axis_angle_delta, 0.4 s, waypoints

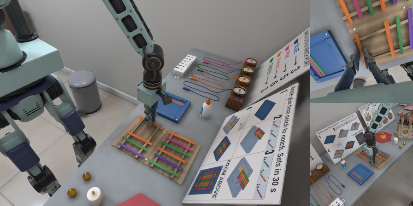R 457 272 31, 0 -1 -100, 2 -100 1, 14. Base. Camera 762 -125 606, -42 58 -69, 79 61 3

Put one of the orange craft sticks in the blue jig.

position: 0.0 0.0 0.0; gripper: 0.9
base: 0.0 0.0 0.0
